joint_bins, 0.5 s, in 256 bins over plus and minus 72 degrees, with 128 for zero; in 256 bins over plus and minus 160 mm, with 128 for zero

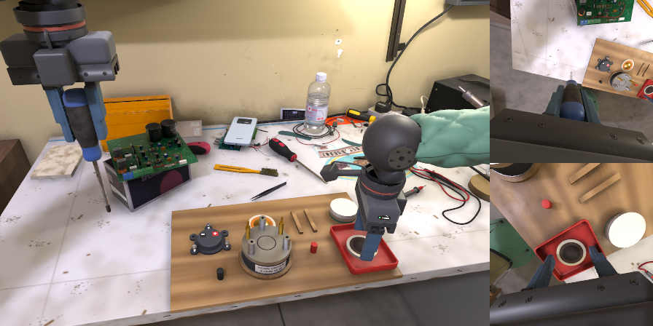R joints 115 70 -117 128 94 -82 4, 596 -354 798, 0 0 -100, 78 -62 0, 65. L joints 116 29 -98 92 -67 94 41, 785 44 1051, 0 1 -100, -36 -93 -1, 29. Torso joints 453. Camera 342 65 1261, 71 -43 -56, -52 -86 1

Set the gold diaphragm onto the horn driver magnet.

135 119 133 121 140 122 154 163 128 128 128 128 128 128 128 0 128
